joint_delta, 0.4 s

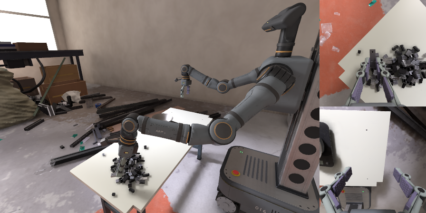R joints 57 0 59 0 -116 0, 641 -216 169, 0 0 -100, 0 -100 0, 106. L joints 33 46 58 31 -82 24, 549 625 73, 22 23 -95, 72 -69 0, 15. Torso joints 303. Camera 113 950 553, 53 -77 -35, -83 -56 -2

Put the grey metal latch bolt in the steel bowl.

L454443660496431463485
